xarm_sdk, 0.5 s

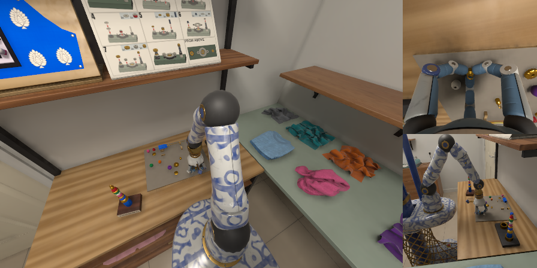R 417 -46 788, 0 0 -100, 64 77 0, 10, tips 0 -13 133, 11 7 133, -11 6 134. Base. Camera 14 115 1501, 65 -32 -69, -44 -90 0
arm.set_servo_cartesian([417.0, -46.3, 788.4, -179.9, 0.1, 140.3])
arm.set_gripper_position(58)
arm.move_thumb(0.0, -12.5, 133.1)
arm.move_index(11.5, 6.7, 133.4)
arm.move_middle(-11.1, 6.5, 133.6)
base.move(0.0, 0.0, 0.0)

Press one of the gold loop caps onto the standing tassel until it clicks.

arm.set_servo_cartesian([417.1, -47.4, 801.9, -179.9, 0.0, 140.3])
arm.set_gripper_position(0)
arm.move_thumb(0.0, -9.5, 129.2)
arm.move_index(5.5, 3.1, 127.6)
arm.move_middle(-5.1, 2.4, 127.6)
base.move(0.1, 0.0, 0.0)
